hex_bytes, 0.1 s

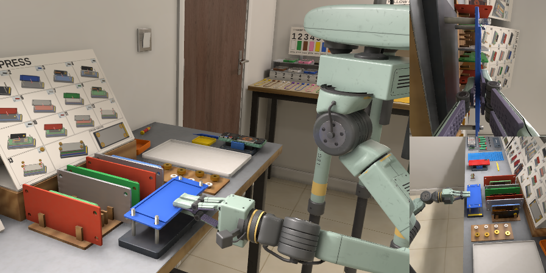R -30 395 743, -89 -1 46, 0 -100 -3, 6. Base. Camera 1306, 1 31 95, 100 -3 0

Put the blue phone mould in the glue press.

8087EF805800800800FFF800800800
